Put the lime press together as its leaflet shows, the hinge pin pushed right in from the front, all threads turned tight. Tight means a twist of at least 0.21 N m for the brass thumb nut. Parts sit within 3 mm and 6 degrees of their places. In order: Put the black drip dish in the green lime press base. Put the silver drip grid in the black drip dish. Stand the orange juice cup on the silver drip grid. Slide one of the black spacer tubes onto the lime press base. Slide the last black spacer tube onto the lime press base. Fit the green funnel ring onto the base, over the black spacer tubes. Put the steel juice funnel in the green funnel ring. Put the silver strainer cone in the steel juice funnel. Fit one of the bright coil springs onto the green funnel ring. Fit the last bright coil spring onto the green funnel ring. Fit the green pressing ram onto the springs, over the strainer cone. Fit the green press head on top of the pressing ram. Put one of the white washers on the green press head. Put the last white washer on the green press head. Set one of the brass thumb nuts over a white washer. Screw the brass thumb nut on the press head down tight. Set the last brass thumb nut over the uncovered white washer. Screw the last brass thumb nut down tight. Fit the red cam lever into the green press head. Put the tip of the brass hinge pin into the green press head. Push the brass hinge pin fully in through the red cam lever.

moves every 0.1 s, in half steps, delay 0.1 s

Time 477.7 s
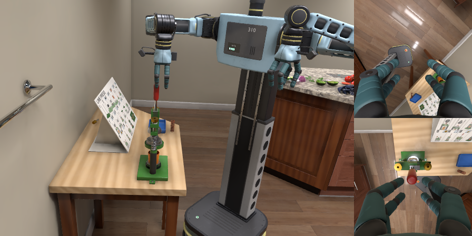C523 R489573513500600500497500600034t518475631i519525631m481525631r481475631e477527588 L595560483501600500419501441054t518535631i519465631m481464631r481535631e668525478

R503442533
R504472554
R506502574
R506532595
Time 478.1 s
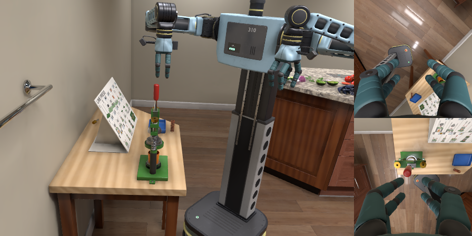C523 R489565517500600500497500600034t518475631i519525631m481525631r481475631e476523591 L595560483501600500419501441054t518535631i519465631m481464631r481535631e668525478

R506550606
R506544587
R505528555
hold
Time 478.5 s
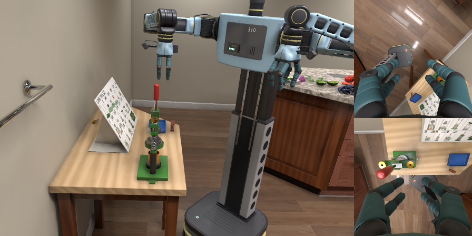C523 R490571531499600499497501600034t518475631i519525631m481525631r481475631e473527604 L595560483501600500419501441054t518535631i519465631m481464631r481535631e668525478

hold
hold
hold
hold
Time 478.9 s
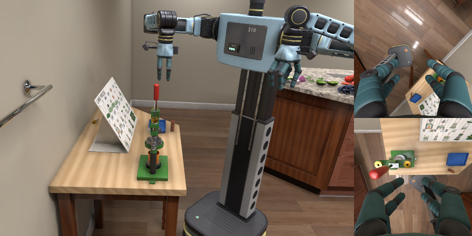C523 R490572533500600500497500600034t518475631i519525631m481525631r481475631e472527607 L595560483501600500419501441054t518535631i519465631m481464631r481535631e668525477

B495497501
B487493502
B477488504
R502496511500500500500 B468483506
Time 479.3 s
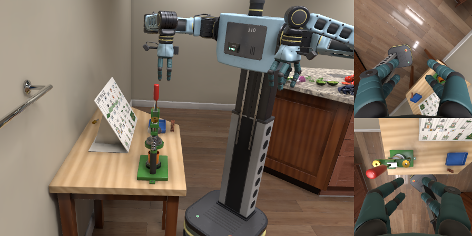C523 R491572535500600501496499600034t518475631i519525631m481525631r481475631e473527609 L596560485501600501419501441054t518535631i519465631m481464631r481535631e669525480

B459478507
B452474509
R500500506 B446470510
B442468511
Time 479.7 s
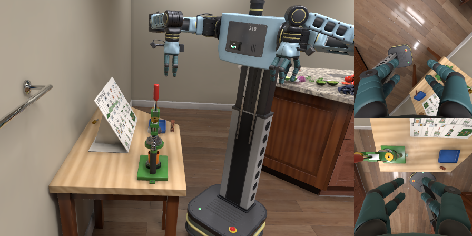C523 R498572553500600501494499600034t518475631i519525631m481525631r481475631e477527624 L603560506501600500421501439054t518535631i519465631m481464631r481535631e676525499

B439466510
B437466511
B437466511
B439467511
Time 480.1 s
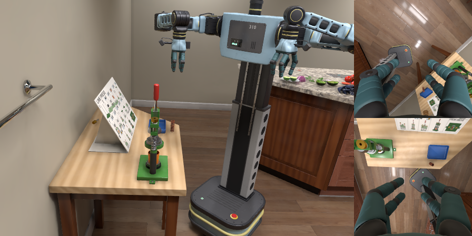C523 R505572578500600501491499600034t518475631i519525631m481525631r481475631e483527647 L613560534501600500423501437054t518535631i519465631m481464631r481535631e685525529

B443469510
B448471509
B454475508
B461479507
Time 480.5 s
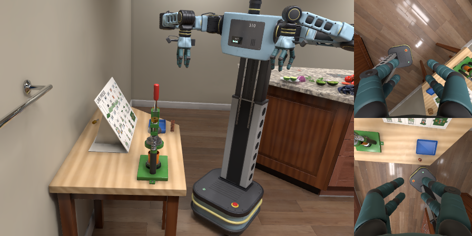C523 R512572601500600500488500599034t518475631i519525631m481525631r481475631e488527670 L621560560501600500424501434054t518535631i519465631m481464631r481535631e693525557

B470484506
B479489504
R502500496 B489494502
B497495501
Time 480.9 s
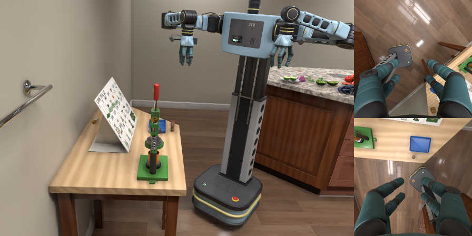C523 R515572613500600500487500599034t518475631i519525631m481525631r481475631e490527682 L624559573501600500425500433054t518535631i519465631m481464631r481535631e697525573

B503490503
B506480506
B508468509
B511458511
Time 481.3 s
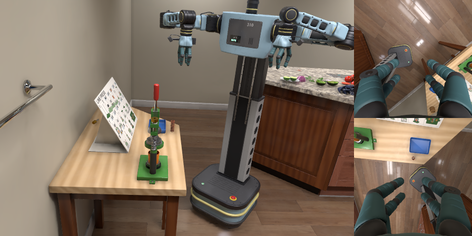C523 R512572612499600501486499599034t518475631i519525631m481525631r481475631e487527684 L621560573500600501426501432054t518535631i519465631m481464631r481535631e695525576

B513450514
B515443516
B516438518
B517434519
